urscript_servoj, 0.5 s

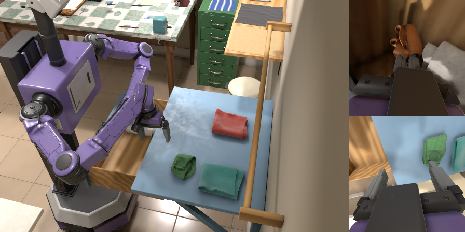R joints 86 43 111 108 -46 -132 22, 493 -152 911, 14 0 -99, 99 -2 14, 94. L joints 53 47 83 128 -137 -110 39, 423 147 654, 66 17 -73, -74 1 -67, 10. Torso joints 599. Base. Camera 808 -971 1865, -20 69 -70, 97 25 -3
servoj([1.5080, 0.7547, 1.9346, 1.8783, -0.8013, -2.3102, 0.3802]) # right
rq_move(0) # right
servoj([0.9294, 0.8159, 1.4499, 2.2405, -2.3995, -1.9248, 0.6785]) # left
rq_move(227) # left
set_torso([0.599])
set_base([0.000, 0.000, 0.0000])

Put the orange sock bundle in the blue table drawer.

servoj([1.5105, 0.7544, 1.9342, 1.8773, -0.7984, -2.3116, 0.3810]) # right
servoj([0.9083, 0.8169, 1.4678, 2.2383, -2.4070, -1.9220, 0.6658]) # left
rq_move(233) # left
set_torso([0.598])
